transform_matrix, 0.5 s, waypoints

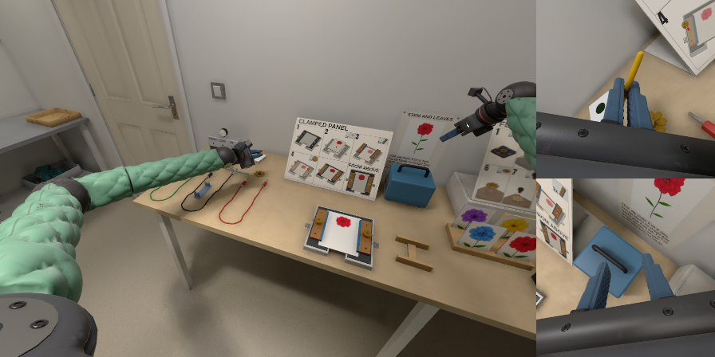R 1097 -228 308, 47 38 -80, 77 -62 16, 40. L 969 473 136, 91 -29 -31, -42 -56 -71, 6. Base. Head 25 35. Camera 146 41 659, 74 35 -58, 42 -91 0
right matrix: 0.434 0.767 0.472 1.097 0.686 -0.621 0.378 -0.228 0.584 0.160 -0.796 0.308; gripper: 0.040
left matrix: -0.034 -0.422 0.906 0.969 -0.772 -0.565 -0.292 0.473 0.635 -0.709 -0.306 0.136; gripper: 0.006
base: 0.000 0.000 0.000
head: 0.437 0.612

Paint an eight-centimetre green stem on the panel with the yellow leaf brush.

right matrix: 0.432 0.770 0.470 1.098 0.686 -0.619 0.382 -0.229 0.585 0.158 -0.795 0.307
left matrix: -0.036 -0.420 0.907 1.001 -0.772 -0.565 -0.292 0.481 0.635 -0.710 -0.304 0.132; gripper: 0.000
base: -0.001 -0.001 -0.001
head: 0.429 0.613
